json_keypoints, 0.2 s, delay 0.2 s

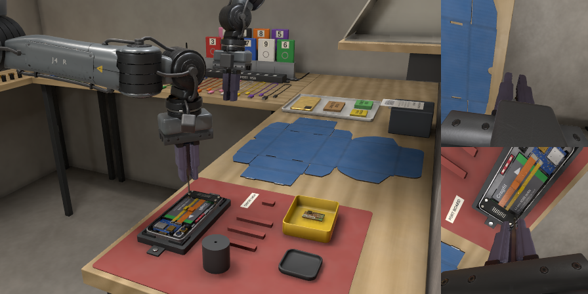R 353 -125 72, 0 0 -100, -69 -73 0, 12. L 269 248 126, 0 -17 -99, -100 -1 0, 10. Base. Camera 754 -761 426, -42 83 -37, 89 45 -2
{"right": {"points": [352.7, -124.7, 192.0, 363.9, -113.5, 71.9, 341.9, -136.7, 72.0]}, "left": {"points": [269.3, 269.0, 244.4, 254.3, 248.3, 126.2, 284.2, 248.5, 126.1]}, "base": [0.0, 0.0, 0.000]}

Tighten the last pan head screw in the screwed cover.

{"right": {"points": [351.1, -125.0, 190.9, 361.6, -125.8, 71.0, 341.7, -124.0, 70.9]}, "left": {"points": [269.2, 268.9, 244.5, 254.3, 248.3, 126.3, 284.2, 248.5, 126.3]}, "base": [0.1, -0.2, 0.000]}
